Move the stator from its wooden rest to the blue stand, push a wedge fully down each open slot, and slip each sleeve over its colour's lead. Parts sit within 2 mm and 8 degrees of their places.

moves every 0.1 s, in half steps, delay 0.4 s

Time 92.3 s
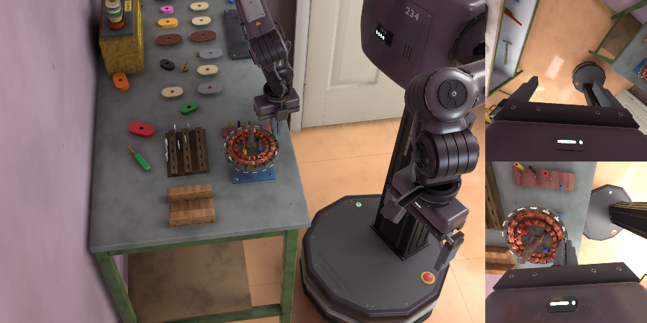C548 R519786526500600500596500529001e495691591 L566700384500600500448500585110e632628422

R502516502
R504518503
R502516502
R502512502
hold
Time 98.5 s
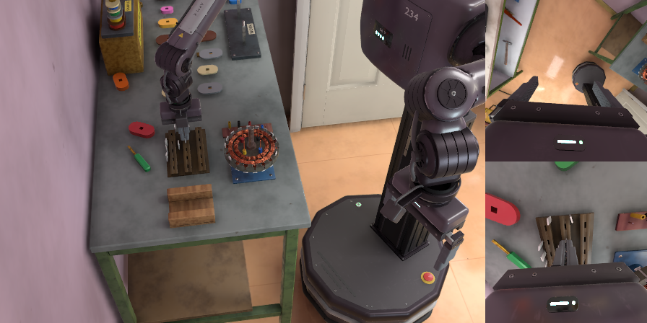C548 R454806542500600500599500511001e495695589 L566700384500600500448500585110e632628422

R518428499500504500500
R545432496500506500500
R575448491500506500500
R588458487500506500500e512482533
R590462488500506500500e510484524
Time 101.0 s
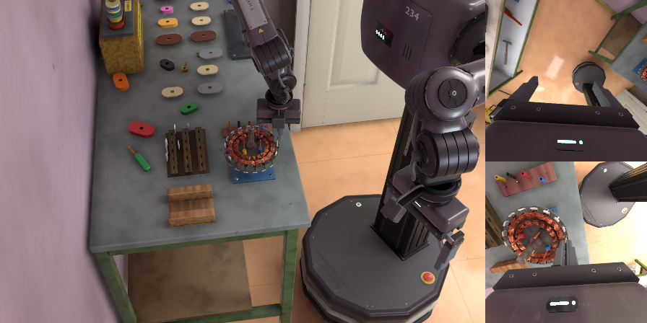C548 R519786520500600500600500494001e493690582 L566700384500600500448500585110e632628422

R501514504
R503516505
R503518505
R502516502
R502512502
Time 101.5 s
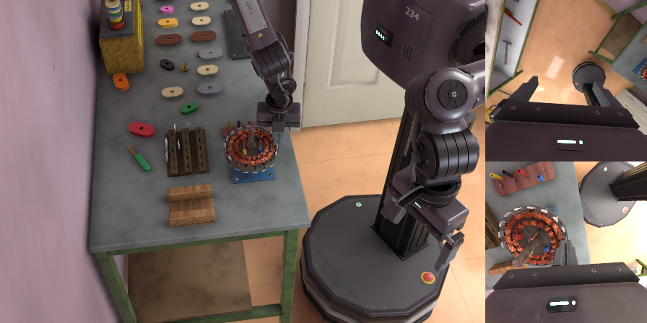C548 R520789519500600500600500493001e493691582 L566700384500600500448500585110e632628422

hold
hold
hold
R500504502500500500510
R500504502500500500509
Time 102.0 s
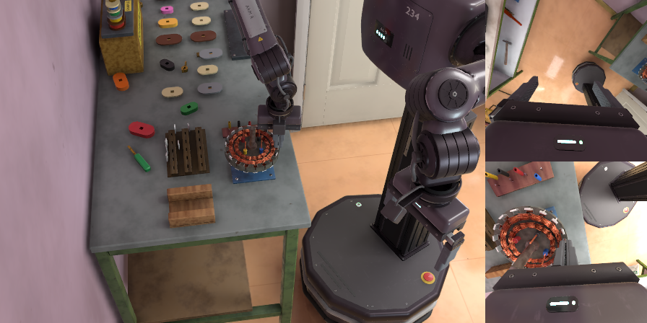C548 R520791519500600500600500493001e494693581 L566700384500600500448500585110e632628422

hold
hold
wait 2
R502490502
R502476502
R504476501
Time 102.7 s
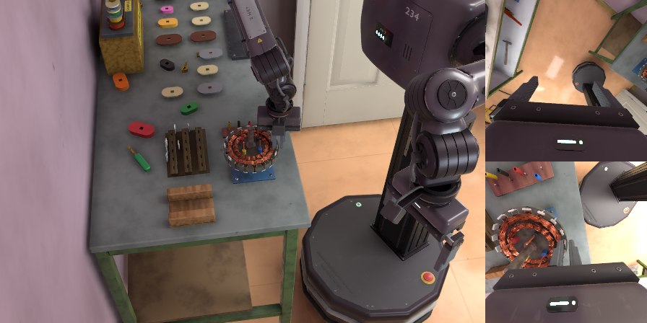C548 R520792519500600500600500493010e494693581 L566700384500600500448500585110e632628422

R512490502
R512502502
R506510501
R502514500
R504514503
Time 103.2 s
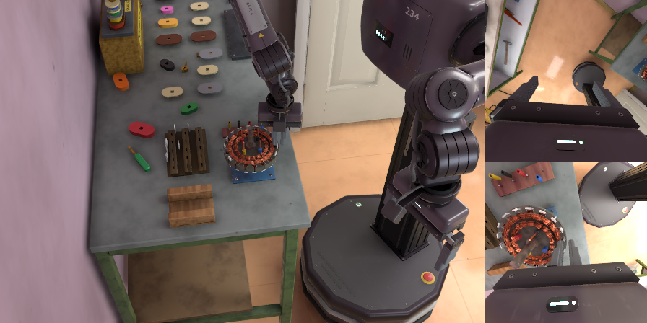C548 R521788519500600500600500493010e493692582 L566700384500600500448500585110e632628422

R504518503
R504522503
R504520503
hold
R499502504
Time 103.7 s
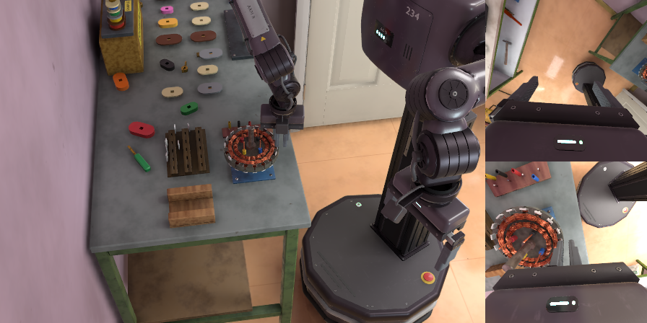C548 R522791519499600500600501493010e493693580 L566700384500600500448500585110e632628422

R497488506
R489474518
R478464543498498500500e506466556
R462468562498496500500
R448484574500496500500
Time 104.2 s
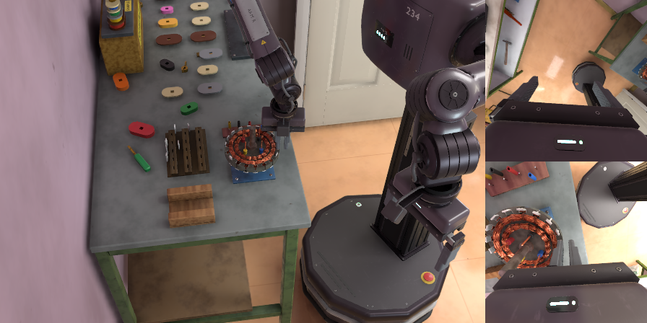C548 R522792519500600500600500493010e494694580 L566700384500600500448500585110e632628422

R431496565500496500500
R415500546500496500500
R406500526500496500500
R401498509500494500500
R400500502
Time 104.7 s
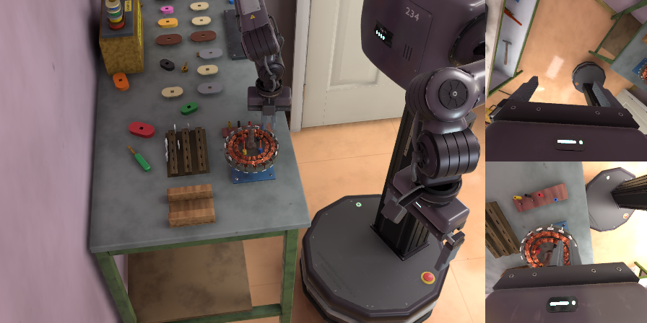C548 R510786534500600499600500496010e499687601 L566700384500600500448500585110e632628422

R402504501502496500500e485492471
R406512501500496502500e482498462
R407522499500496502500e482506456
R408532502500496500500e481512450
R409536500500496502500
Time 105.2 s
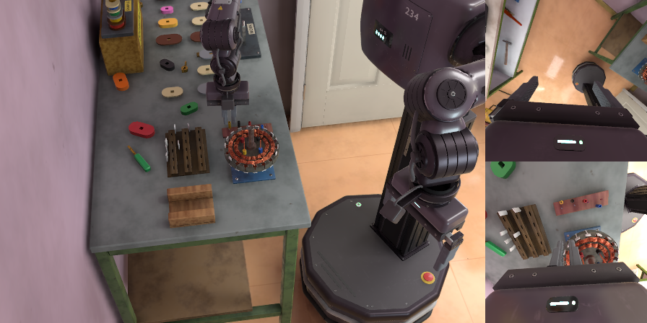C548 R485786537501600500600499500010e500686604 L566700384500600500448500585110e632628422

R416538501500496502500
R429540501500496502500
R451540501
R477532502500498502500
R495520503
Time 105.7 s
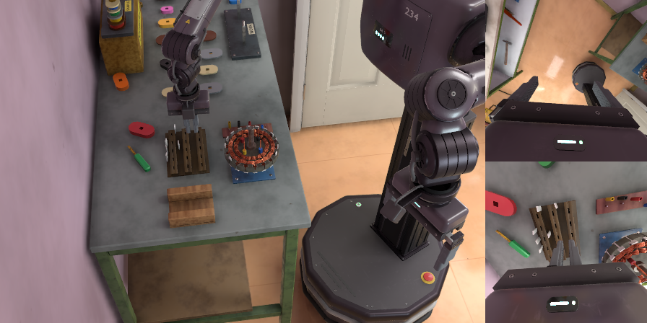C548 R456796537501600500600499505010e495689589 L566700384500600500448500585110e632628422

hold
hold
hold
hold
R502506500
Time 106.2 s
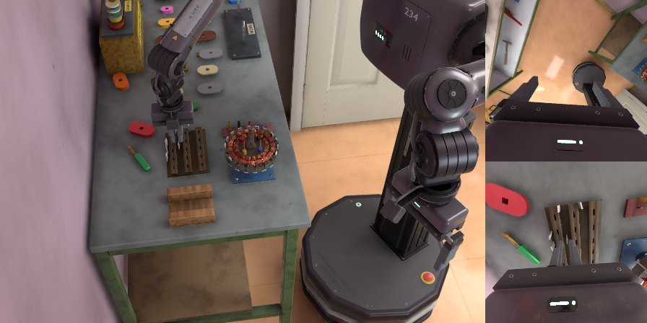C548 R449803537500600500600500507010e494693582 L566700384500600500448500585110e632628422

R504514503
R504514503
R502510502
hold
R504500501
R504498501500500500490
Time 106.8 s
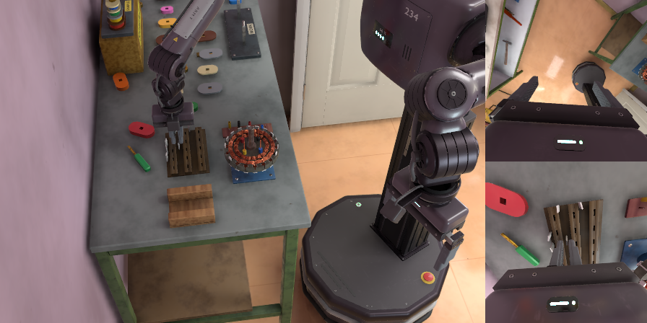C548 R449805537500600500600500507010e494694582 L566700384500600500448500585110e632628422

R502498500
hold
hold
hold
hold
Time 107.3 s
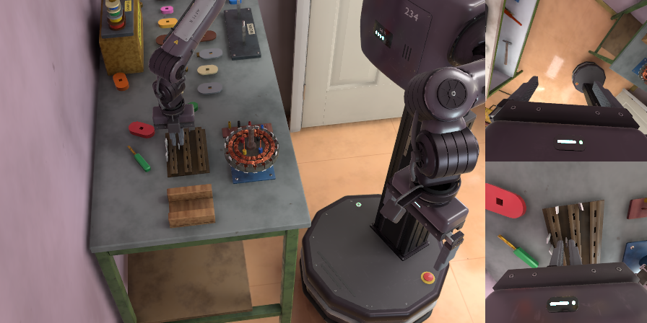C548 R449806537500600500600500506010e494695581 L566700384500600500448500585110e632628422

hold
R502486502
R504468501
R509444497500510500500
R518428493500520500500e499466518
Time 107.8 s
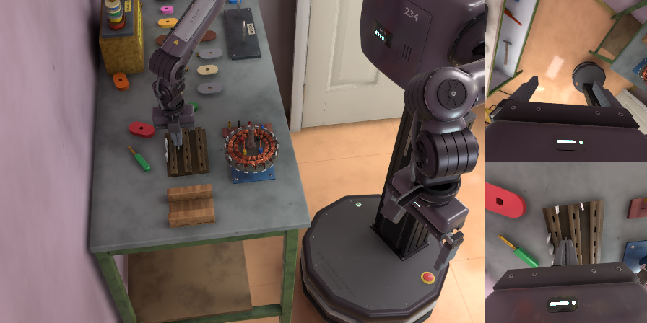C548 R449806537500600500600500506001e494695581 L566700384500600500448500585110e632628422

R541434475500524500500e499470514
R566450461500526500500e500482510
R577460455500528498500
R576462451500528498500
R578468451500528500500
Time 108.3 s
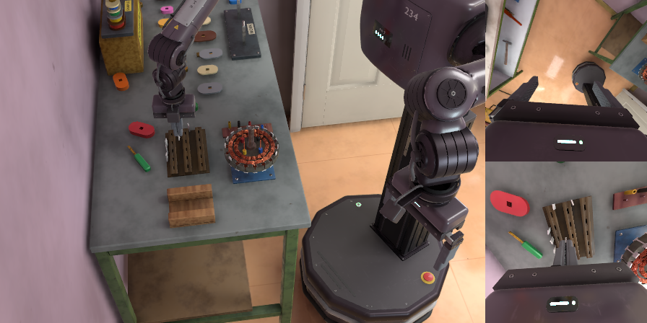C548 R452793536500600500600500496001e494690586 L566700384500600500448500585110e632628422

R580470451500526500500
R582480450500526498500
R583490448500528498500
R582496450500528500500e492498456
R586498452500528500500e492490446
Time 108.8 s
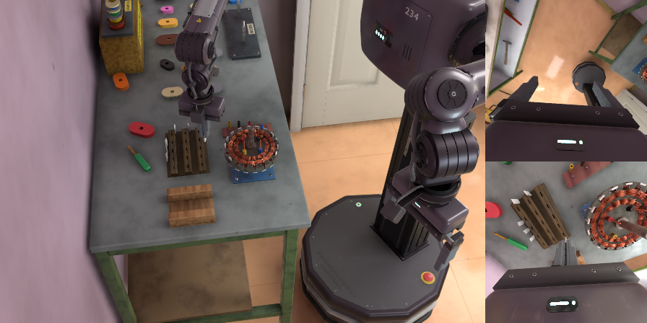C548 R473783522499600500596501470001e494687588 L566700384500600500448500585110e632628422

R589498467500528500500e494492454
R593500482498526500500e497488463
R586506499498526500500e498496477
R573514511500522498500
R547522510500516498500
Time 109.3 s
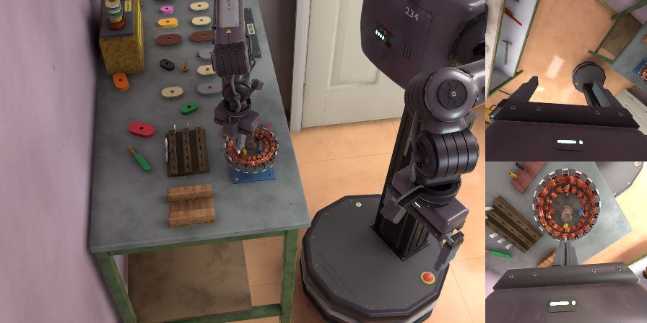C548 R499781508499600500583501444001e492686576 L566700384500600500448500585110e632628422

R519522506
R506514503500504500500
R502504502
hold
hold
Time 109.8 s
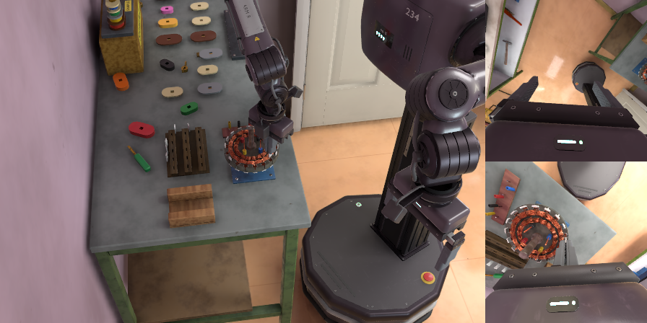C548 R514784508500600500573500431001e492688572 L566700384500600500448500585110e632628422

hold
hold
R499498504
hold
hold
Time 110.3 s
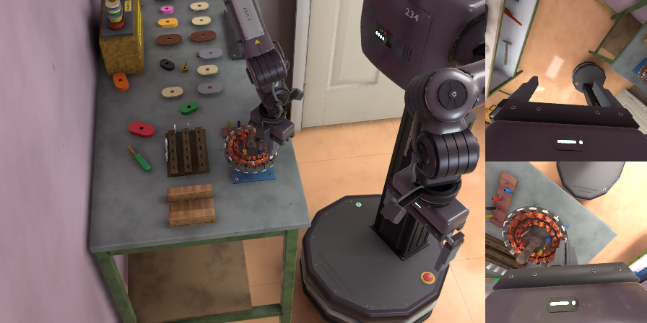C548 R515786508500600500572500430001e492689572 L566700384500600500448500585110e632628422

hold
R500504502
R500510500498498500500
R502512500
R502512502500500500500
R502514502
R502516502
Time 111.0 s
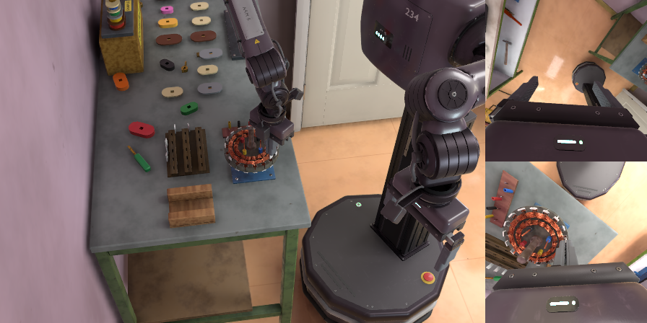C548 R514786508500600500572500430001e492689572 L566700384500600500448500585110e632628422

R504518503
R502518502
hold
hold
hold
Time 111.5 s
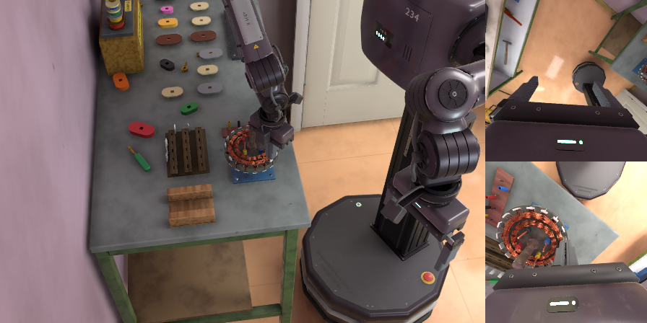C548 R515790508500600500572500431001e492691572 L566700384500600500448500585110e632628422

hold
R501506504500500500510
R501506504500500500509
hold
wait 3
R500490502
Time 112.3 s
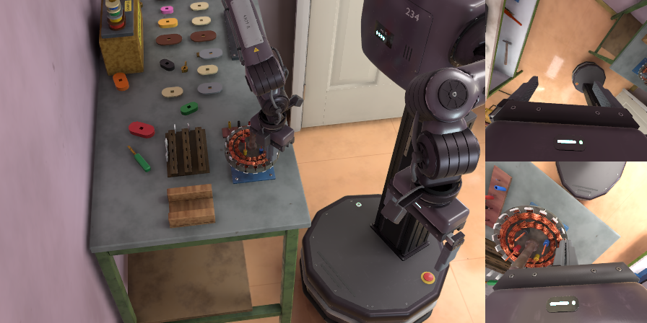C548 R515791508500600500572500431001e492692571 L566700384500600500448500585110e632628422

R502476502
R504474499
R509486496
R509500496
R504510499
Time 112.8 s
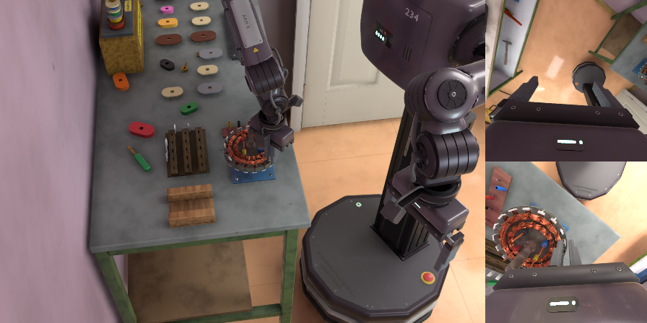C548 R515790508500600500572500431010e492691572 L566700384500600500448500585110e632628422

R502514502
R502516502
R502522502
R502524500
R502522502e501506492
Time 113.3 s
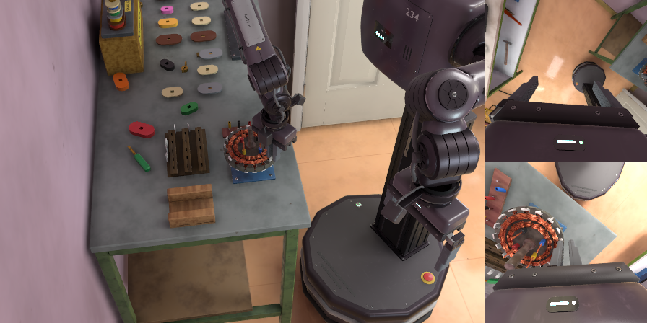C548 R516789507500600500572500431010e492691570 L566700384500600500448500585110e632628422

R502514502
R501502506
R499488506
R482472501500492500500
R454462494500480500500
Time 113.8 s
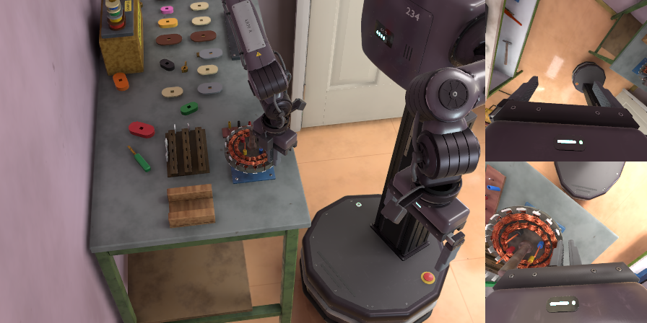C548 R517793506500600500572500431010e493693568 L566700384500600500448500585110e632628422

R428468495500470500500
R409484500498464500500
R403496517500464500500e499478516
R411498543500464500500e501478531
R419498565500464500500e504482547
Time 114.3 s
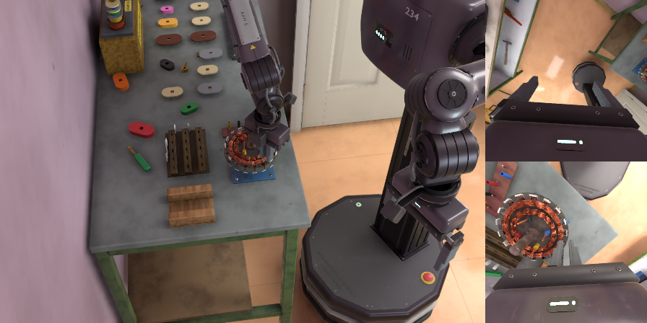C548 R509787505500600500579500439010e492689570 L566700384500600500448500585110e632628422

R431500581500464502500e508486558
R438502586500464502500e510488559
R440504585500464500500e511490551
R442514583500462500500e510496546
R443524581500462500500e510502534
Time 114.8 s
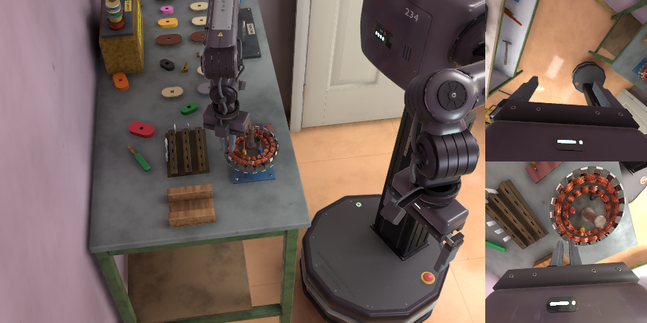C548 R485786515500600500595500470010e492683579 L566700384500600500448500585110e632628422

R445532581500464500500e508504526
R445534581500464502500
R448536574500464502500
R456542565500468500500e502526502
R469540545500474500500e497528493
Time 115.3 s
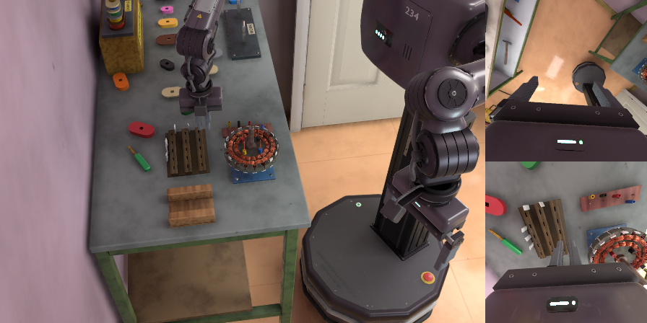C548 R468790538501600500600499505010e496681594 L566700384500600500448500585110e632628422

R486532522500484502500e496518489
R497520506500492502500e494512487
R502508500e497508491
hold
hold
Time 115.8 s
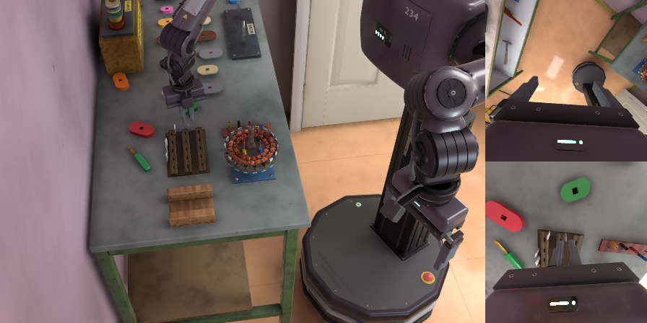C548 R455801555501600500594500533010e497686598 L566700384500600500448500585110e632628422

hold
hold
hold
R504498499
hold
hold
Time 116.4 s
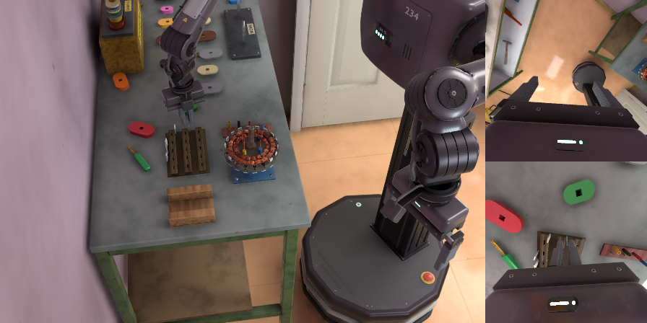C548 R455803555500600499594500535010e497687597 L566700384500600500448500585110e632628422

hold
R502506500
R504512501
R504514501
R502510500
R502504500
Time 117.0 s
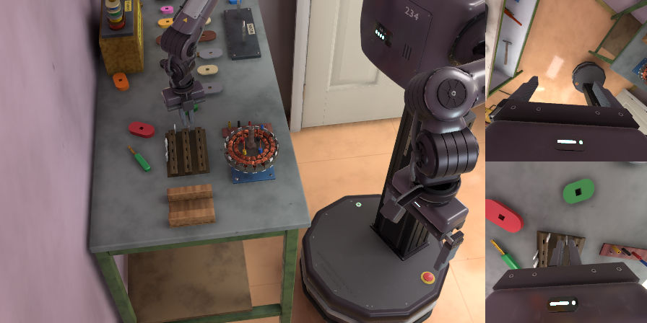C548 R455803555500600499594500535010e497687597 L566700384500600500448500585110e632628422

hold
R502500500502500500490
hold
hold
hold
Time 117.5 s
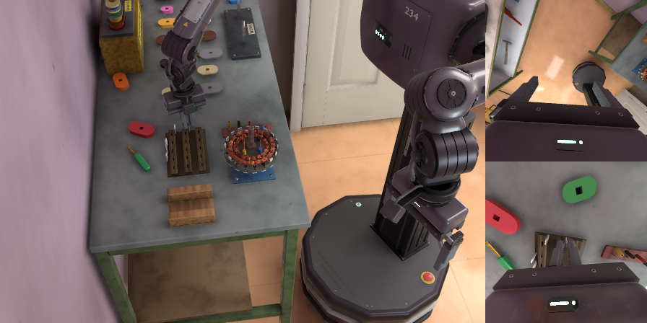C548 R456806554500600499594500535010e497689596 L566700384500600500448500585110e632628422

hold
hold
R502496500
R502484500
R502468500500498500500
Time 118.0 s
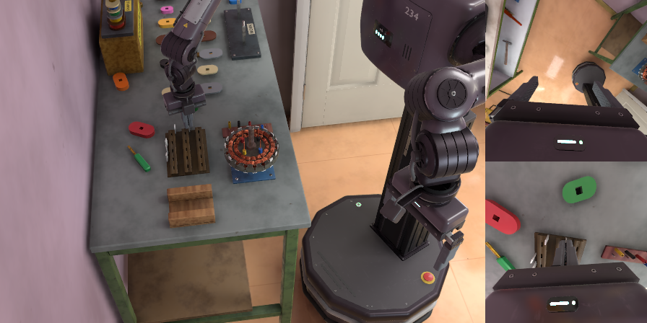C548 R456807554500600500594500535001e497689595 L566700384500600500448500585110e632628422

R502454500498486500500
R507446497500474500500
R517448483500468500500
R528454470500464500500
R536464460500464500500
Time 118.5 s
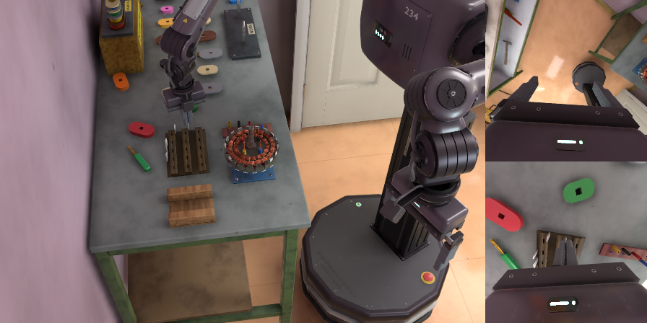C548 R456802554500600500593500537001e497687596 L566700384500600500448500585110e632628422

R539474454500464500500
R539476450500464500500e490482474
R541476453500464500500
R541476453500464500500
R541478453500464500500
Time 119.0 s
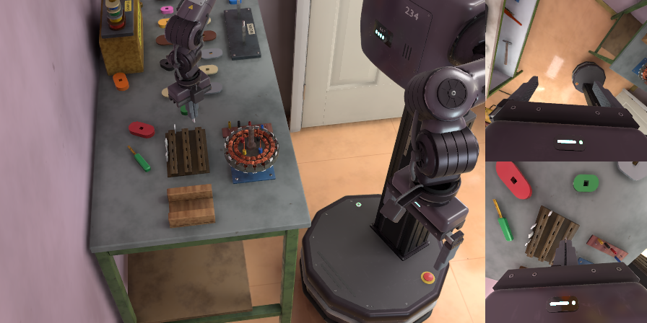C548 R463789546500600500574500568001e498680599 L566700384500600500448500585110e632628422

R541478453500466500500
R541480453500466500500
R539484452500464500500
R541490451500464498500e489486457
R543494451498464498500
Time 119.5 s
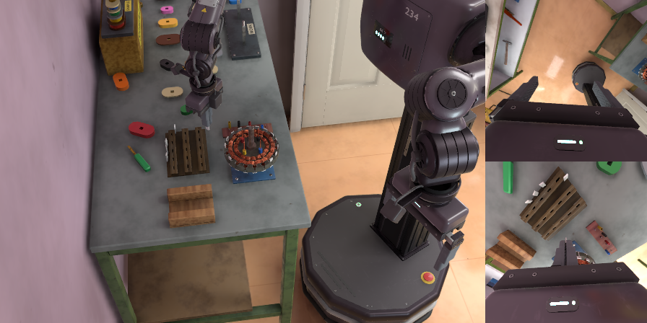C548 R474783532500600500546500589001e496676593 L566700384500600500448500585110e632628422

R541498451498464500500
R543500451500466500500
R545500453500466500500
R548498458500464500500
R553498465500464500500
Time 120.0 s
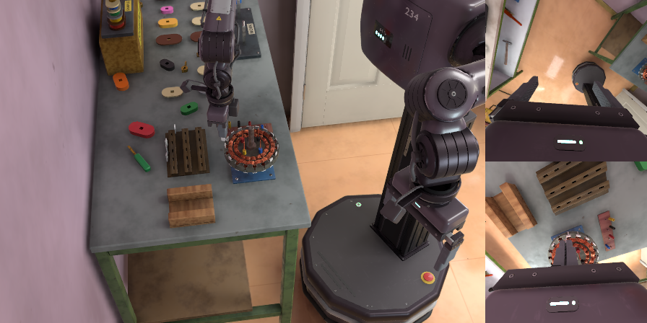C548 R484781519500600500516500599001e494674584 L566700384500600500448500585110e632628422

R560500474500464500500
R562502483498464500500e500494467
R557508490498468500500
R546518494500472500500
R529522497500480500500
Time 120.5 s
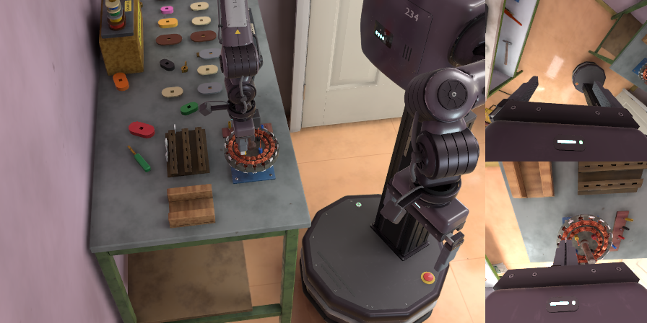C548 R500781506500600501478500598001e492673570 L566700384500600500448500585110e632628422

R512518500500490500500
R502510502500496500500
hold
hold
hold
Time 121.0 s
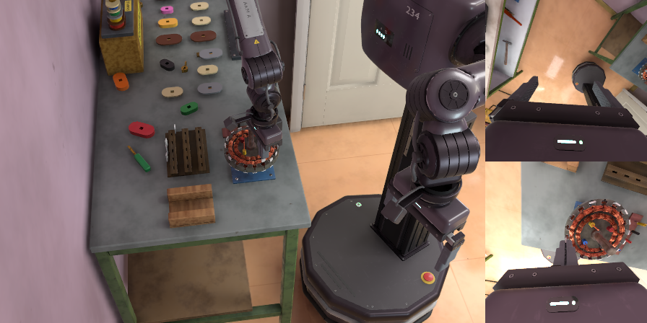C548 R510785504500600500457500590001e492675563 L566700384500600500448500585110e632627422

R502498502
hold
hold
R499500504
hold
R501498504
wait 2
R500504502
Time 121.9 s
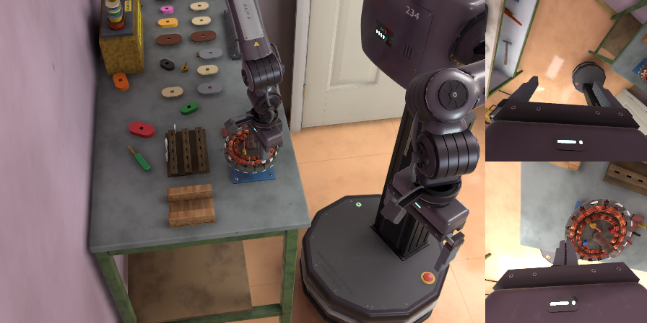C548 R510786504500600500456500590001e492675563 L566700384500600500448500585110e632627422

R500510502498502500500
R501512504
R501512504
R502514502
R502514500
R502516500
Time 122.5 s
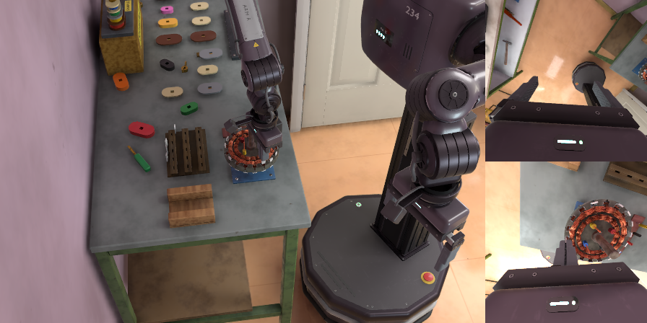C548 R510787504500600500457500590001e492676564 L566700384500600500448500585110e632627422

R502516502
R502512502
hold
hold
hold
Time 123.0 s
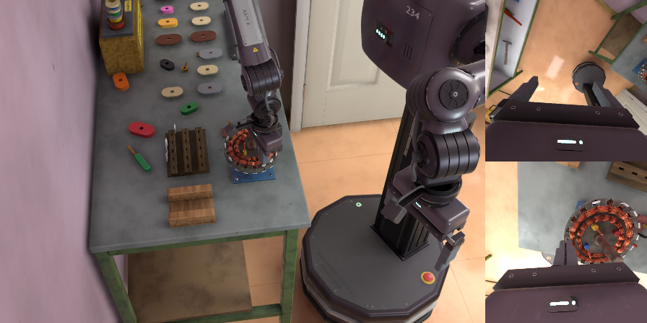C548 R510791504500600500457500590001e492678562 L566700384500600500448500585110e632627422

R501504504500500500510
R501504504500500500509
hold
hold
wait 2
R502490502
